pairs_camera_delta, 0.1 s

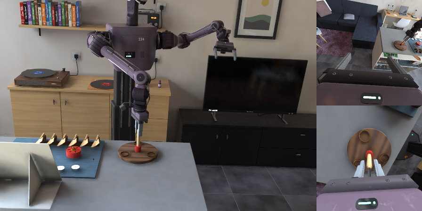R -99 137 1669, -6 93 36, -41 -35 84, 27. L 423 -302 2062, -4 80 -60, -99 -9 -6, 110. Base. Camera 855, 5 -93 -36

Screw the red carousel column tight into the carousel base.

R: position x=+0 y=+0 z=+0 rotation rx=+1.8 ry=-25.6 rz=-9.9 | L: position x=+0 y=+0 z=+0 rotation rx=+0.0 ry=+0.0 rz=+0.0 | base forward=+0 left=+0 turn_left=+0.0
